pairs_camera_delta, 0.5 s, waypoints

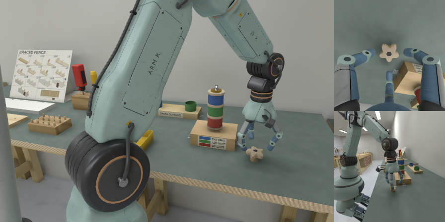R 284 102 734, 5 92 40, -84 -18 52, 72, tips 0 -44 147, 38 22 146, -39 22 146. Base. Camera 458, -5 -92 -40

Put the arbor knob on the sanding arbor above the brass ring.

position x=+2 y=+24 z=+9 grip=-49 thumb thumb_x=+0 thumb_y=+24 thumb_z=+0 index index_x=-20 index_y=-12 index_z=+0 middle middle_x=+20 middle_y=-12 middle_z=+0
